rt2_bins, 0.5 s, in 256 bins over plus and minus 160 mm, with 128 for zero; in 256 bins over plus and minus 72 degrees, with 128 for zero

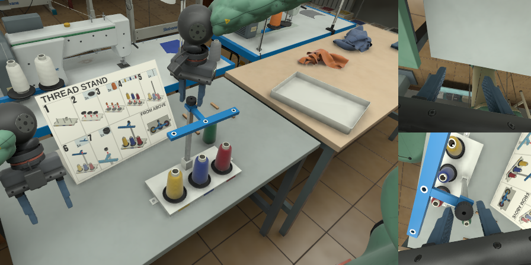R 665 -79 305, 0 0 -100, 82 57 0, 41. L 608 338 182, -43 0 -90, 0 -100 0, 63. Base. Camera 164 304 745, 57 -48 -67, -59 -80 8

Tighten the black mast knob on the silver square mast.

0 128 129 128 128 128 232 160 128 128 128 128 128 128 110 128 128 128
